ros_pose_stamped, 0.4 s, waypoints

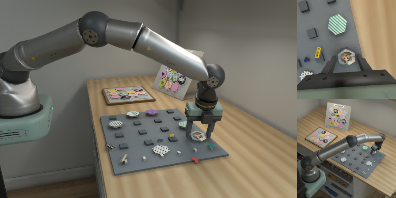R 644 -273 850, 1 25 -97, 98 -17 -4, 62. Camera 264 -940 1230, 27 91 -32, 96 -29 0
pose: {position: {x: 0.6437, y: -0.2725, z: 0.8499}, orientation: {x: -0.762, y: -0.636, z: -0.082, w: 0.093}}
gripper: {position: 0.0622}

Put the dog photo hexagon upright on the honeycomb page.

pose: {position: {x: 0.6437, y: -0.2725, z: 0.8500}, orientation: {x: -0.762, y: -0.636, z: -0.082, w: 0.093}}
gripper: {position: 0.0512}
